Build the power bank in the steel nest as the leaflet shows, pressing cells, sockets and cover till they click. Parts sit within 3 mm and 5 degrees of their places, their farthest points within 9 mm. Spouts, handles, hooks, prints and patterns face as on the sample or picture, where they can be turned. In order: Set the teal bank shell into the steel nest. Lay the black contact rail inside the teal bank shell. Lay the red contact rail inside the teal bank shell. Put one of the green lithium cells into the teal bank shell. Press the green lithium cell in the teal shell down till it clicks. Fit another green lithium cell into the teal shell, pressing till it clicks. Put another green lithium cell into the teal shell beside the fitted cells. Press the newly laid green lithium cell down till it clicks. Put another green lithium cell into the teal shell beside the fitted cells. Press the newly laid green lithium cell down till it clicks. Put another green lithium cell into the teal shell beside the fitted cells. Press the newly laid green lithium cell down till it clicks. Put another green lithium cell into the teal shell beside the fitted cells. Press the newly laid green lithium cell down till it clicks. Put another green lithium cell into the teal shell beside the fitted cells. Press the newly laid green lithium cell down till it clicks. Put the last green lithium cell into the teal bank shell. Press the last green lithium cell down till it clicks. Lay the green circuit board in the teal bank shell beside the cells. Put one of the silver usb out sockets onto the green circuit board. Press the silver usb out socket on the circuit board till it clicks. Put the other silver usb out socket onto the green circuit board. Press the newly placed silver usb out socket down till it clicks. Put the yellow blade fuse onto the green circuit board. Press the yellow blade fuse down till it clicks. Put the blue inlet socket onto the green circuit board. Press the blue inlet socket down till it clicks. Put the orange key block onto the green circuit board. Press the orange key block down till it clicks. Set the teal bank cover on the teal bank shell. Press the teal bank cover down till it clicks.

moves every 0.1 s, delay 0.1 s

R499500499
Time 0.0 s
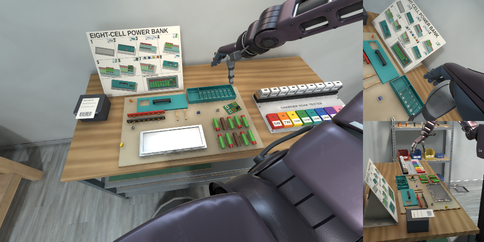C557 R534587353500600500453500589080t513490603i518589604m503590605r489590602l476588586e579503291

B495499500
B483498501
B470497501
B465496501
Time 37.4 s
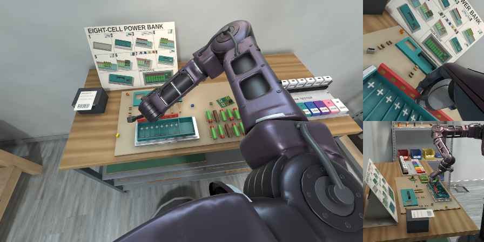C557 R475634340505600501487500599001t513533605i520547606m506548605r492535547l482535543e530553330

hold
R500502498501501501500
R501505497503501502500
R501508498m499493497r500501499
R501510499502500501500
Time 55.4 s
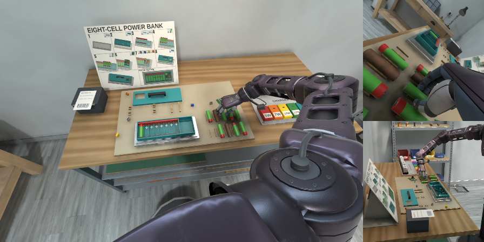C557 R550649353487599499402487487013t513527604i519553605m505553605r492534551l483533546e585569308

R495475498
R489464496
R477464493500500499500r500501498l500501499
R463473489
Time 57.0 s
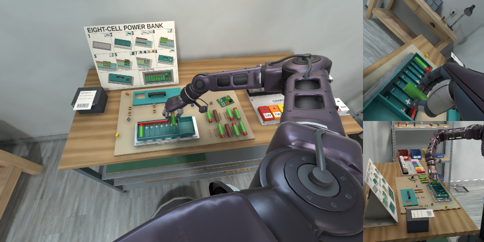C557 R489633337493600499401493486013t513527604i519553605m505553605r492535547l482535543e570564320

R448499485500500499500
R451499486501500499500
R461503488
R477509492
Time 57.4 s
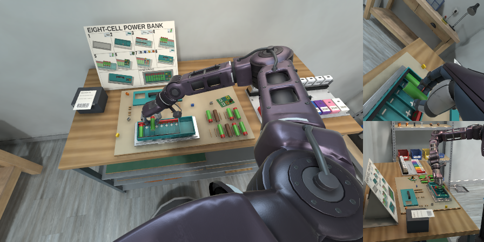C557 R468633331494600499401494486013t513527604i519553605m505553605r492535547l482535543e553563327

R490511496
hold
hold
hold
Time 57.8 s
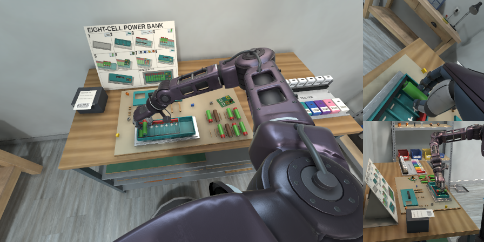C557 R462637329494600500401494486013t513527604i519553605m505553605r492535547l482535543e547566328

hold
hold
R500505499500500499500
R500510498500499499500
R500512498
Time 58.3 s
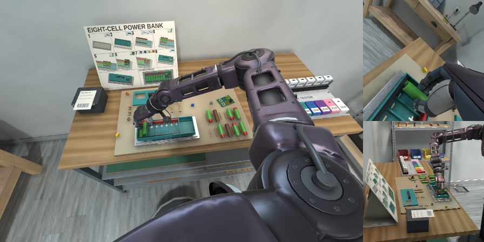C557 R462638329495600500401495486013t513527604i519553605m505553605r492535547l482535543e547566328

R499510499
R499506499
hold
hold
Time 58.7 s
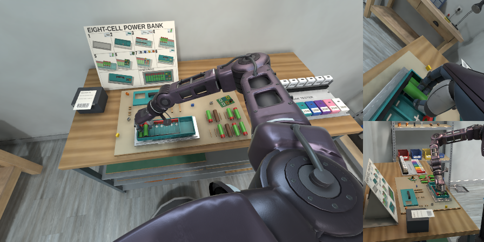C557 R462641329495600500401495485013t513527604i519553605m505553605r492535547l482535543e546569328

Rt501512496i500494498m500494498r500501500
Rt500504499i500498500m500498500r500501500
R500498499t500499500i500501500m500501500r500499500
R501492499500500498500t500499500i499501500r500499500
R503487500501501496500
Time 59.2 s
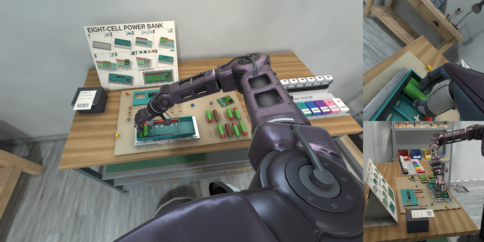C557 R462641329495600500401495485015t513526604i520554605m505554605r492536547l482535543e546569328

R507491500501501493500
R510500500501501490500
R509508500501501492500t500499500m500501500r500500502l500500502e493494502
R505511500i501501500r500500503l500499503e494499501
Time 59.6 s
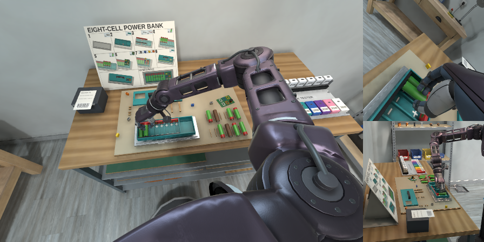C557 R465639330504600501401504486016t513525604i519554605m505554605r492535547l482535543e545565328

R503514500500500498500e498506499
R503516500e498508499
Ri500499500r500500502l500500501e499507499
R504513499m500501501
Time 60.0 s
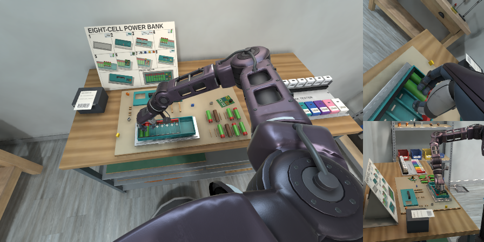C557 R466641330506600501401506487017t513525604i520555604m505554604r492535550l482534546e544565329

Ri500500501r500499501
hold
Rm500503502
R505508500i500501502
R506499500
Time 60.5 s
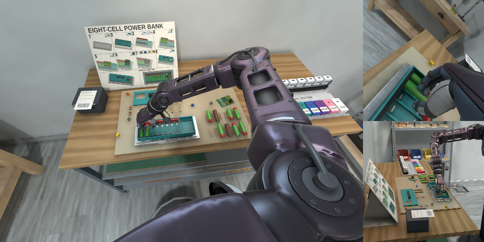C557 R465641331505600501401505487016t513525604i520554604m505553604r492534552l481534546e544566329

R514490502500500498500i501500502
R526483505500500500500
R540482508500500502500i500499499m500499499r500500501l501500501
R550489510500500503500t500499501r500500502
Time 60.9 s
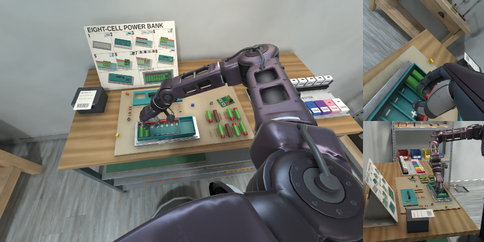C557 R471637331506600501401506487019t513525604i520555607m505556606r492534552l481534546e550563328

R555496512500500503500l500500501e551495481
R556500512500500503500r500500502l500500501
R556500511499500503500l500500501
R557500509499500503500r500500502l500500501
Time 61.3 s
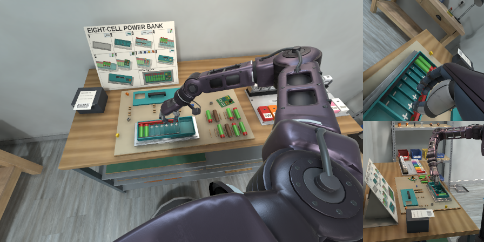C557 R494635336501600501401501487019t512523605i520555605m505555605r492534554l482534548e574562318

R557500506500499503500l500500501
R557500503500499503500
R557500500500500503500l501499502
R558500498499500503500
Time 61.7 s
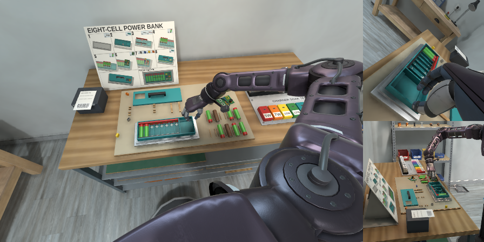C557 R514635339497600500401497487019t512523605i520555605m505555605r492534555l482534549e585561310

R557500495499500503500
R557500492500499503500
R557500490500499503500
R556500490500500503500
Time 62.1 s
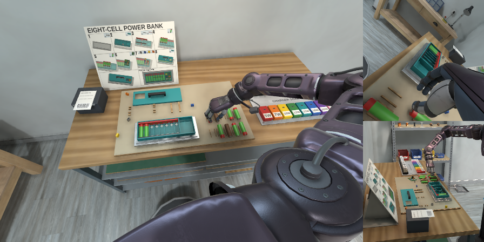C557 R537635337492600499401492487019t512523605i520555605m505555605r492534556l483533550e596558298

R550505491499500503500
R541514492
R526521494500499501500
R512522497
